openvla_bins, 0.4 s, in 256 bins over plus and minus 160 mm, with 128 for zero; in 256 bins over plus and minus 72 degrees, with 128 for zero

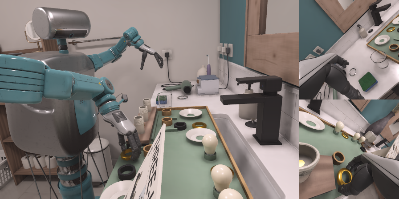R -66 167 632, 10 96 27, 61 16 -77, 51, tips 15 12 125, 24 79 125, 7 79 125. L 10 -194 1170, 9 96 28, -99 6 14, 96, tips 15 12 123, 21 -106 124, 4 -106 125. Base. Camera 368, -9 -96 -28

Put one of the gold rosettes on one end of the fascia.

123 73 114 128 128 128 98 128 128 128 128 128 128 128 128 128 128 128 128 128 128 128 255 128 128 128 128 128 128 128 128 128 128 128 128
